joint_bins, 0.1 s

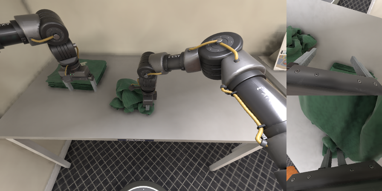R joints 95 -4 -117 75 -64 12 -100, 548 -15 28, 0 0 -100, 100 0 0, 17. L joints 105 37 -105 93 -84 11 145, 556 304 160, 0 0 -100, 0 100 0, 110. Torso joints 704. Base. Head 1 49. Camera 129 1 598, 66 1 -75, 2 -100 0

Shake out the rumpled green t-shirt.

128 128 128 128 128 128 128 0 128 128 128 128 128 128 128 255 128 128 128 128 128 128
